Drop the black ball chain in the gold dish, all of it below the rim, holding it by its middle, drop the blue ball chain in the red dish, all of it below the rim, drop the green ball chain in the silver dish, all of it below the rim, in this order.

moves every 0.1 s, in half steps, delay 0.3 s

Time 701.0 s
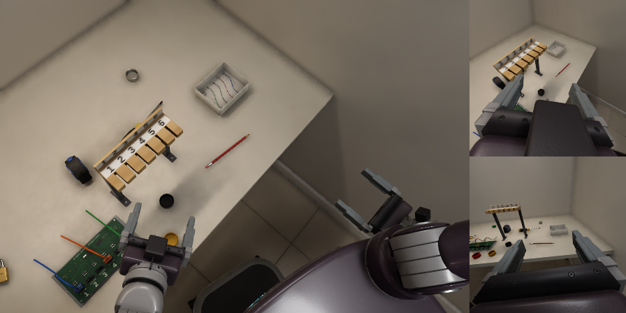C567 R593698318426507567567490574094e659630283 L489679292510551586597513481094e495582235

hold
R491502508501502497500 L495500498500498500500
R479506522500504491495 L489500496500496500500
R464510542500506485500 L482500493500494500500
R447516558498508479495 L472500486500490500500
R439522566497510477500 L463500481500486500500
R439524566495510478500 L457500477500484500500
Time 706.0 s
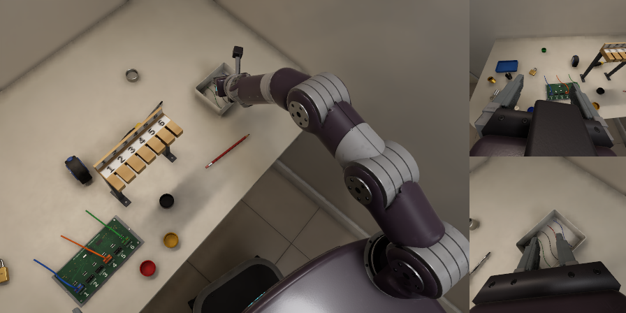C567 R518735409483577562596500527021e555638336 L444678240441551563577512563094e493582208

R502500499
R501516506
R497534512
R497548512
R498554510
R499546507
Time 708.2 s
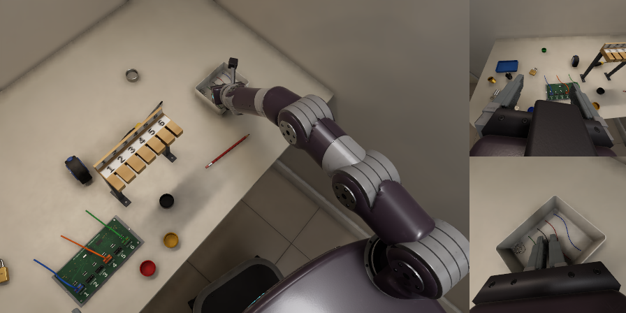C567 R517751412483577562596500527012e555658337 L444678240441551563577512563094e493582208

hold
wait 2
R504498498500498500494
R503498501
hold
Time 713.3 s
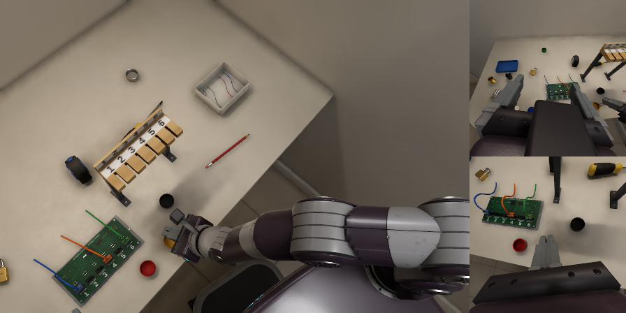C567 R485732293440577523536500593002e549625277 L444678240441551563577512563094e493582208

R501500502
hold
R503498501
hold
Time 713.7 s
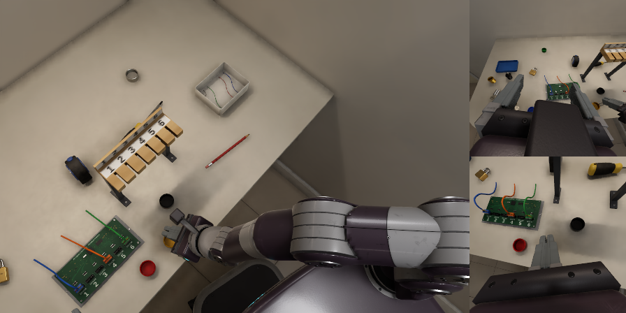C567 R485732293440577523536500593002e549625277 L444678240441551563577512563094e493582208

hold
hold
hold
hold
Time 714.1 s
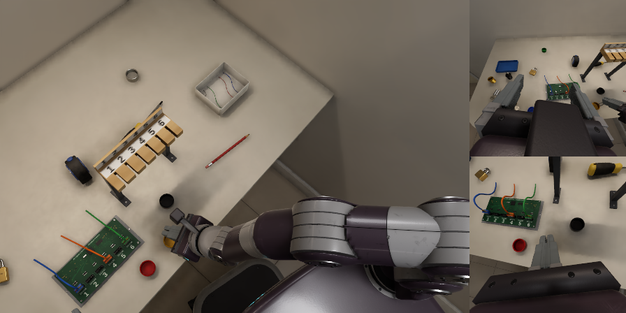C567 R485732293440577523536500593002e549625277 L444678240441551563577512563094e493582208

hold
hold
hold
hold
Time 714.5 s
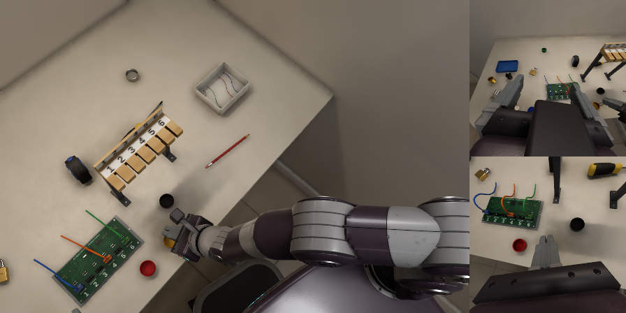C567 R485732293440577523536500593002e549625277 L444678240441551563577512563094e493582208

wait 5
R498502496
R495506493
R496510495
R499512498
R502512499
R503516501
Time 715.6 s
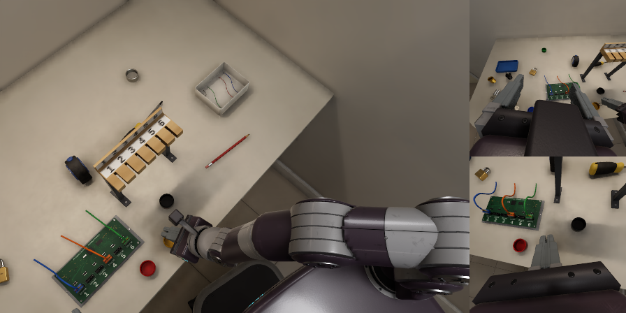C567 R485733293440577523536500593002e548626277 L444678240441551563577512563094e493582208

R503522501
R503528501
R502532499
R503534501
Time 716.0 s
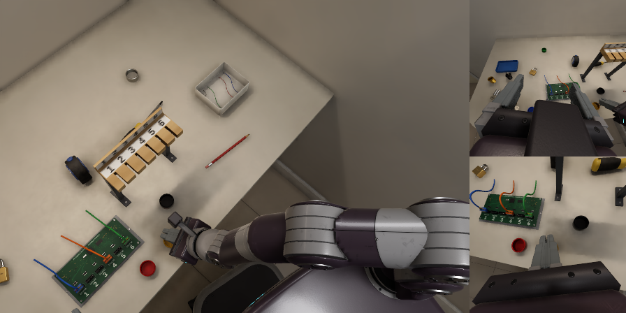C567 R484737292440577523536500593002e547629277 L444678240441551563577512563094e493582208

R504528500
R504520500
R502510499
hold
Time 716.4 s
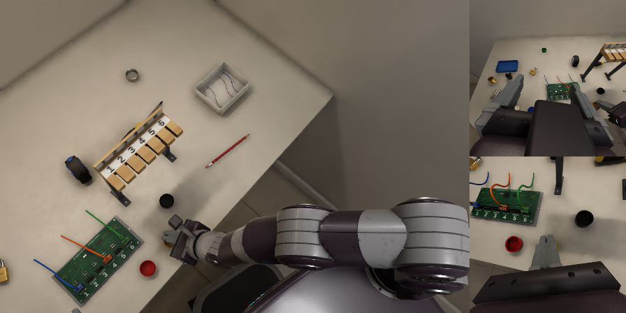C567 R484744292440577523536500593002e545636277 L444678240441551563577512563094e493582208

hold
hold
hold
R503498501500500500510
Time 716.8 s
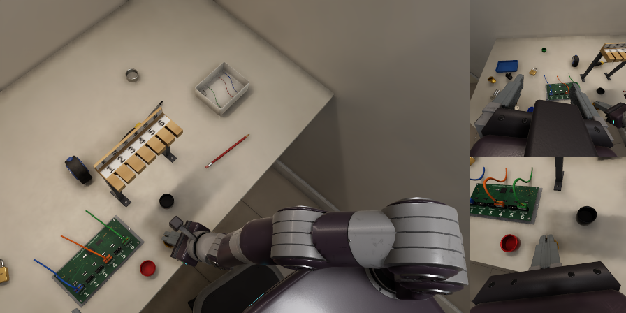C567 R484747292440577523536500593002e544638277 L444678240441551563577512563094e493582208

hold
hold
hold
R501492502
R502474506498504496500
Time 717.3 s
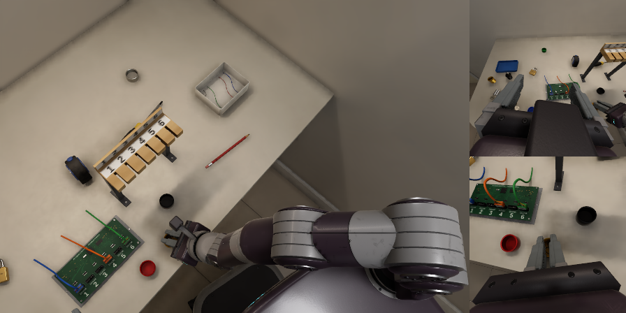C567 R484747292440577523536500593012e544638277 L444678240441551563577512563094e493582208

R507456512497508493500
R512436528496514491500
R521432550495516489540
R532450573493516488540
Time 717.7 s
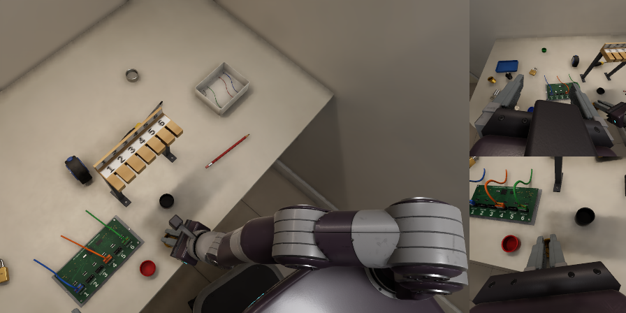C567 R485745293441578524537500593012e545636277 L444678240441551563577512563094e493582208

R542474591492514486527e525468552
R547488599494514487500e532488554 Le501500502
R549496603495514489500
R551498602493514490500
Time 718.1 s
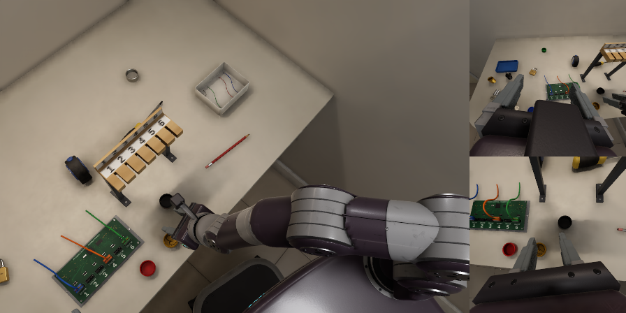C567 R489732303450583526547501588053e548622282 L444678240441550563577512562094e493582208

R550500600494512492500
R548500601498512494500
R549498603498514496500
R547498604498514496500
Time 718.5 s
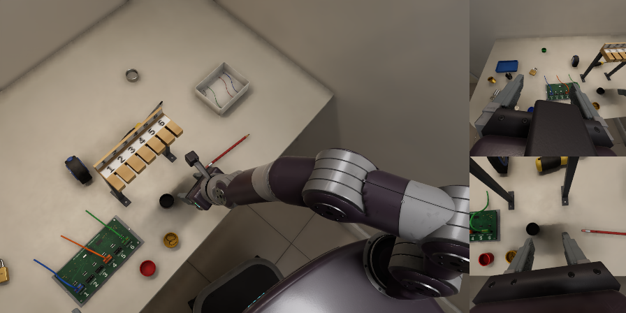C567 R499730325460588526555501583056e555621295 L444678240441551563577512562094e493582208

R543500605501512497500
R540498607503512501500
R537498606503514503500
R533496608506514504500
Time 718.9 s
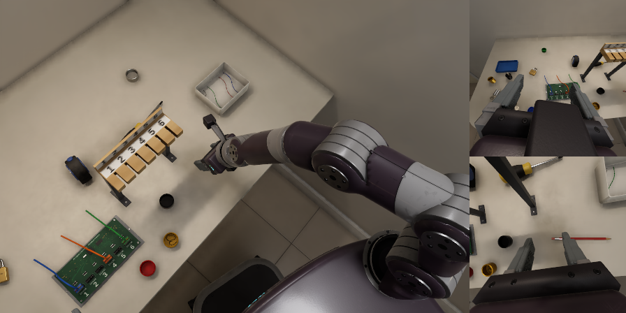C567 R509730348465590527563501578056e559622307 L444678240441551563577512562094e493582208

R530496609509514505500
R527496608509512507500
R527496608509512507500
R527496608510514509500
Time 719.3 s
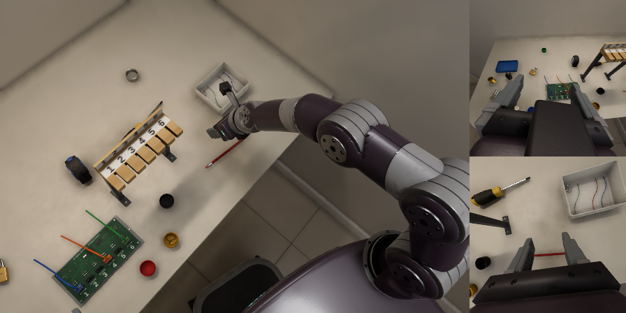C567 R516730371466589531570501572056e564626318 L444678240441551563577512562094e493582208

R525496609513514510500
R526498606513512510500e522562532 Le498500501
R524504596513510510500
R519518570512512508500
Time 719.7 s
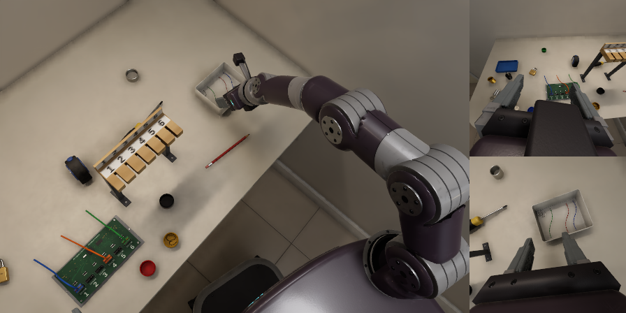C567 R522730395465585540576501565056e568634328 L444678240441551563577512562094e493582208

R512528543511512506500
R506524519
R503516503505502502500
hold
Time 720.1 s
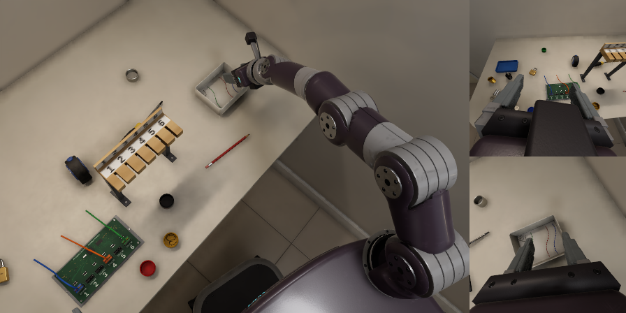C567 R526732415464579549581501558056e572647335 L444678240441551563577513563094e493582208

R501502497
hold
hold
hold
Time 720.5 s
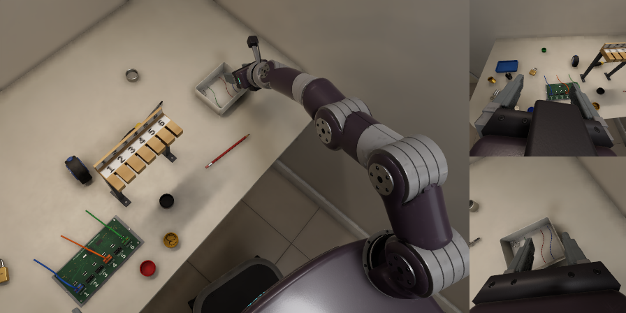C567 R527736418464577553583500556056e572653334 L444678240441551563577513563094e493582208

hold
hold
R499496498
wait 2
R502498499500500500460
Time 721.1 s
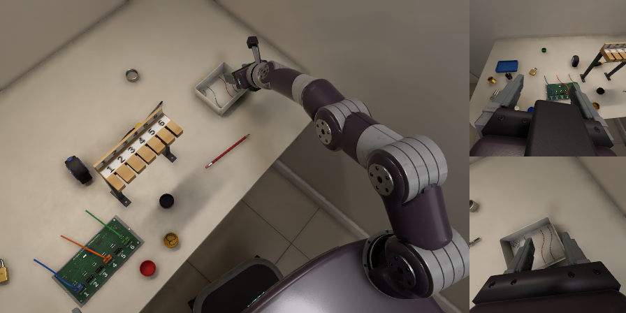C567 R527736417464576553583500556056e572653334 L444678240441551563577513563094e493582208

R504498498500500500460
R504500498500500500460
R502498499500500500485
hold
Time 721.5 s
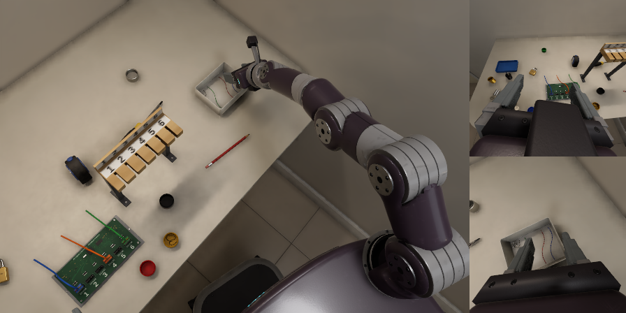C567 R527736418464576553583500556043e572653334 L444678240441551563577513563094e493582208

R501498497
hold
R496510500500492500500
R489526505500482500500
R490540507501482502500
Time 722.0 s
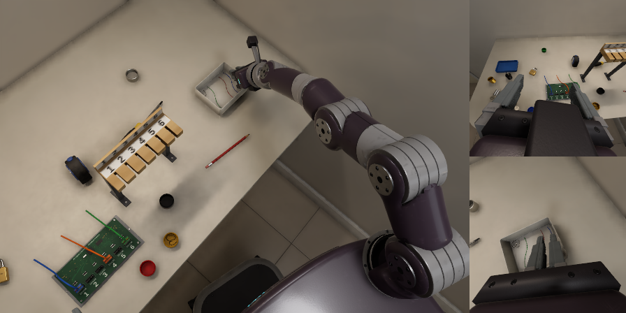C567 R527736417464577553583500556012e572653335 L444678240441551563577513563094e493582208

R497550508
R502548506
R502538504500500500500
R501522502
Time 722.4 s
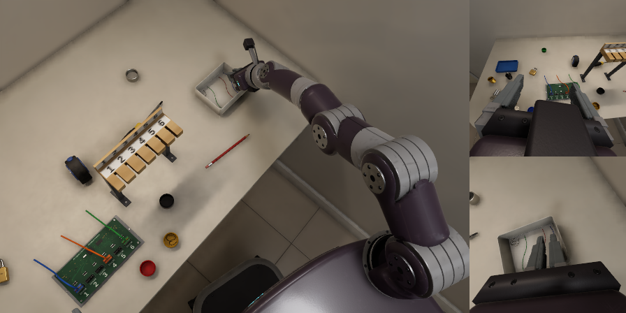C567 R525741418459577549577500564012e573662335 L444678240441551563577512563094e493582208

R503508501e495488513 Le498500501
hold
hold
hold
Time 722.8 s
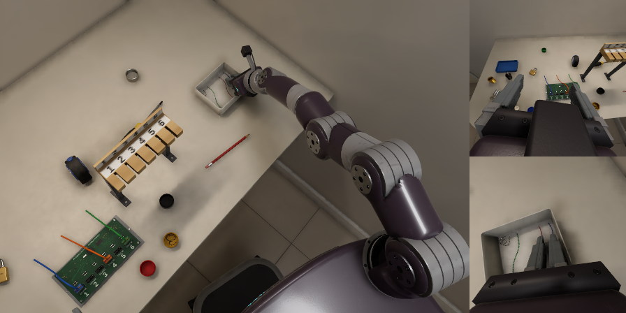C567 R525750420459577549576500565012e573671336 L444678240441551563577513563094e493582208

R501500497
R501504497
R501508497
R502508499
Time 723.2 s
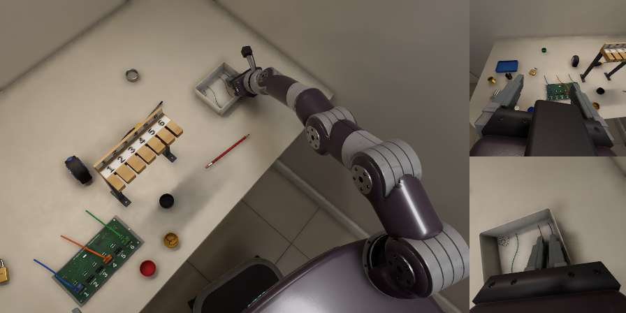C567 R525750420459577549577500564012e572668338 L444678240441551563577513563094e493582208

R502498499
hold
hold
hold
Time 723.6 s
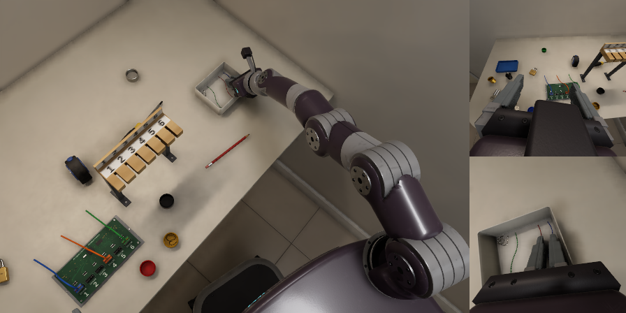C567 R525751420459576549577500564012e572670338 L444678240441551563577512563094e493582208

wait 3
R501498497500500500494
R502498499
R500498500
hold
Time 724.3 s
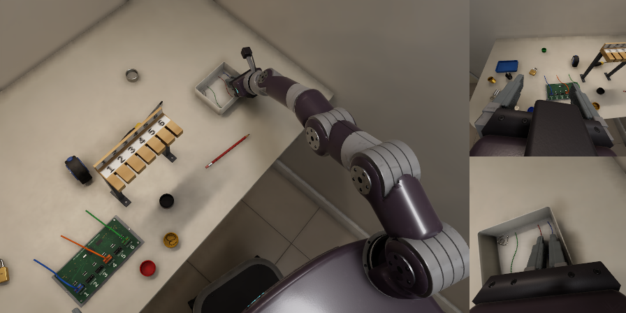C567 R525751420459577549577500564012e572669338 L444678240441551563577513563094e493582208

hold
hold
R502482499
R502464499
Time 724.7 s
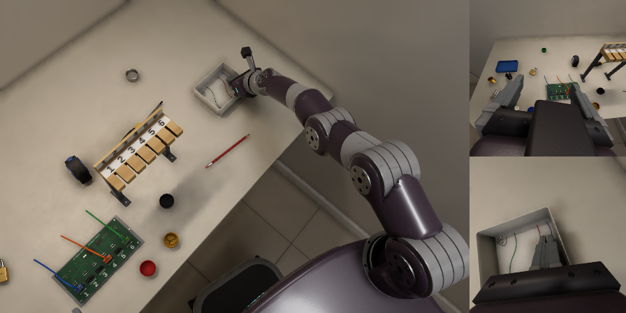C567 R525751420459577549577500564002e572669338 L444678240441551563577513563094e493582208

R502454499497500499500
R501452497
R501448497497500497500
R501448497
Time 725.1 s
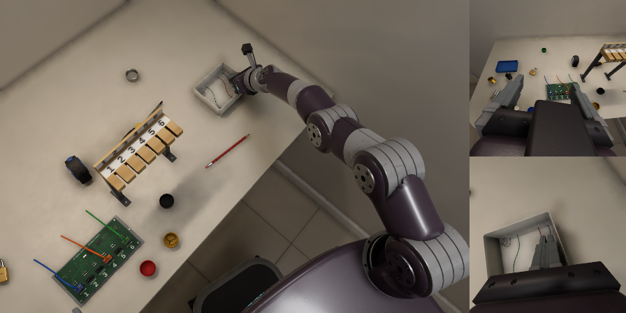C567 R525747420459577549577500564002e572665338 L444678240441551563577513563094e493582208

R500440500497496497500
R500436496497492497500
R496434480497488497500
R491438460497486497500
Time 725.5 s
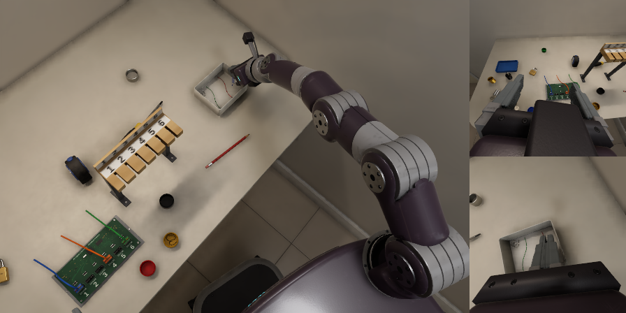C567 R525736420460578547576500565002e571653339 L444678240441551563577513563094e493582208

R484456433497486497500
R479480411496488495500
R474494400496490495500
R473498398495490498500
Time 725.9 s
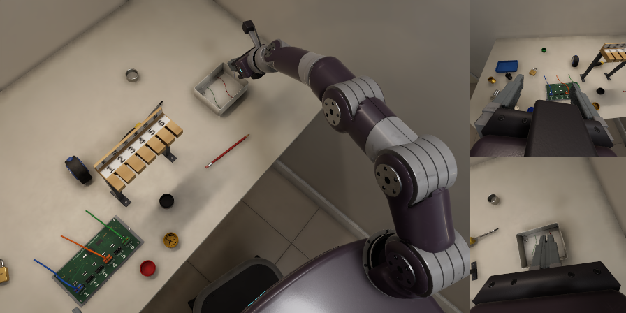C567 R523722414458580542570500571002e572639338 L444678240441551563577513563094e493582208

R475500397495488498500
R476500399497488497500
R475502397497488497500
R475502397497488497500
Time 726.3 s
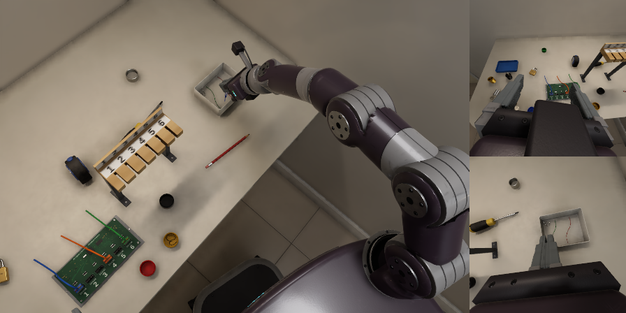C567 R517721393456582537565500576002e569629327 L444678240441551563577512563094e493582208

R475500397497490499500
R476500399497490499500
R474500400497488499500
R472500399498488501500
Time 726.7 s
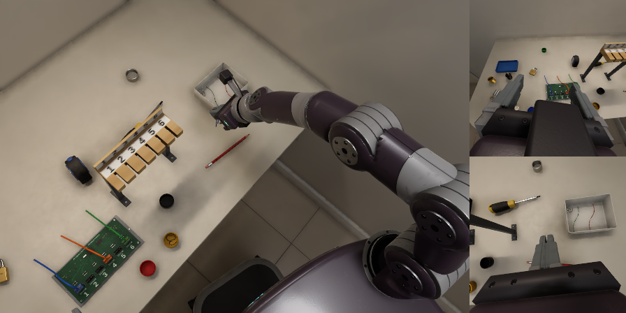C567 R511721371455583532558500581002e568625315 L444678240441551563577512563094e493582208

R470500400500488500500
R466500401500488500500
R464500402499490503500
R462502403499490503500
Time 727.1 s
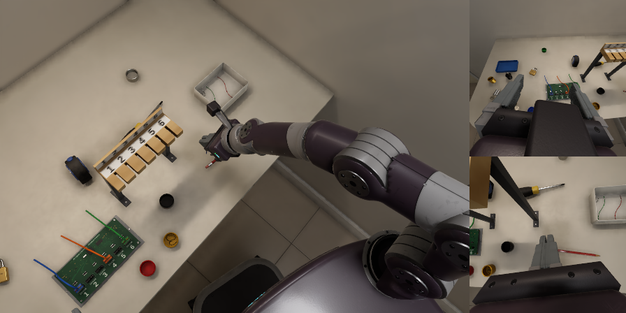C567 R505721349453584529552500585002e568622303 L444678240441551563577512563094e493582208

R459500405499488503500
R460500406499488503500
R458498407502488504500
R457498405502488504500e481502460
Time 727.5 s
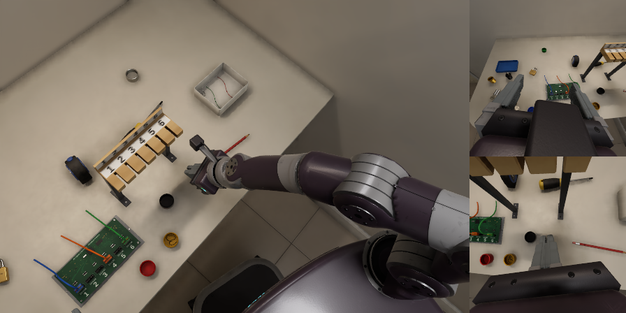C567 R496722327450583525545500589002e566622292 L444678240441551563577512563094e493582208

R457498405500490504500e473500464
R458500407501490506500e467496464 Le497500497
R458498407501488506500
R457498405501488506500
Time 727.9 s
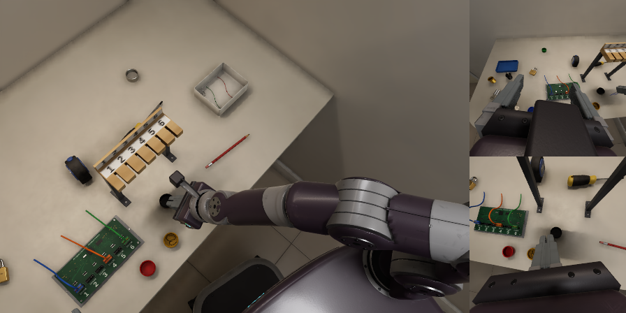C567 R487722307447582522538499593002e562622283 L444678240441551563577513563094e493582208

R458500409501490506500
R462506416501490506500
R472518436501490506500
R481528456498490505500
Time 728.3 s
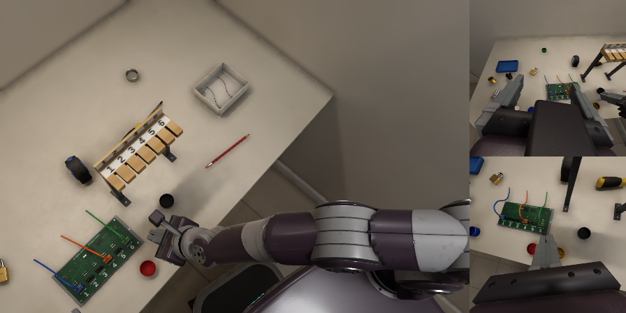C567 R477722287442579519531499595002e554621275 L444678240441551563577513563094e492581208

R490532478499490503500
R499530492499492503500
R501518497
hold
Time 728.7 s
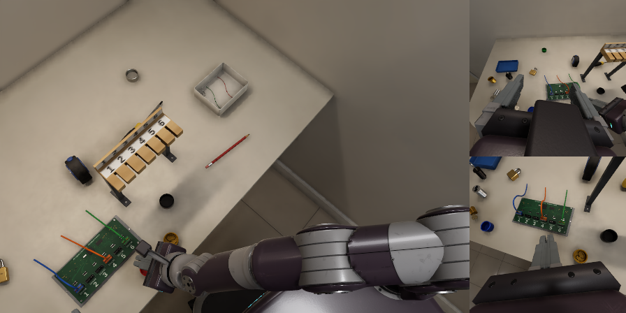C567 R471727274438577516524500597002e550627268 L444678240441551563577512563094e492581208

hold
hold
hold
hold
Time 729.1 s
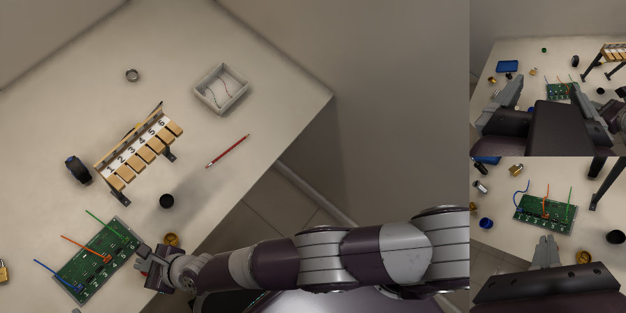C567 R471730273437577514522500598002e551632269 L444678240441551563577512563094e492581208

hold
R503500503
hold
hold
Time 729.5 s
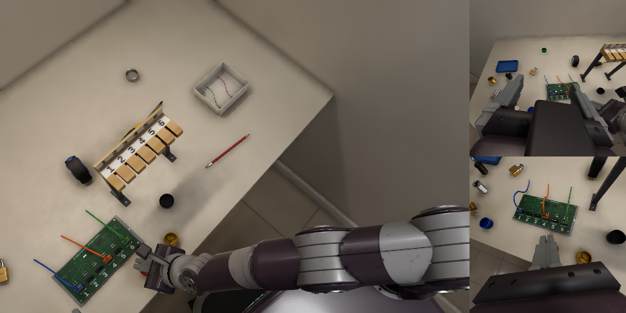C567 R471730273437577514522500598002e551632269 L444678240441551563577512563094e492581208

hold
hold
R500500500
R500510500
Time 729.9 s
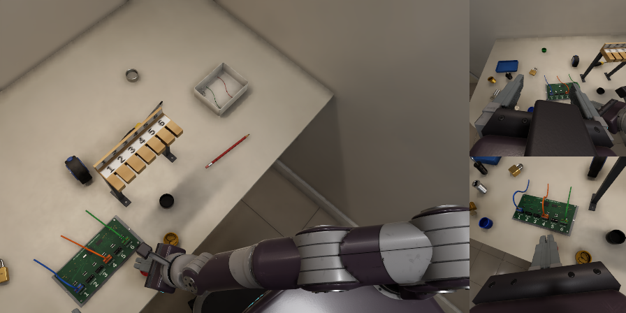C567 R471730274437577514522500598002e551632269 L444678240441551563577512563094e492581208

R503522501
R503528501
R503530501
R503530501e490526498
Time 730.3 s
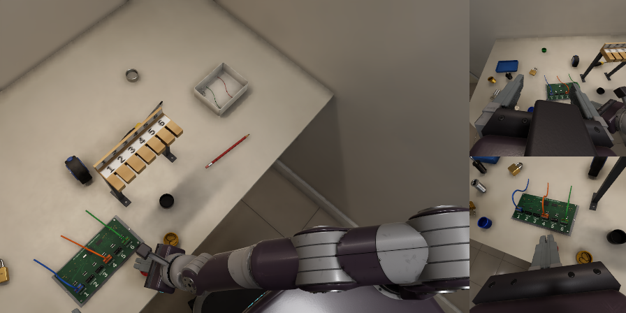C567 R471732274437577514522500598002e551633269 L444678240441551563577512563094e492581208

R503530501e488524498
R502532499
R504530500
R504526500
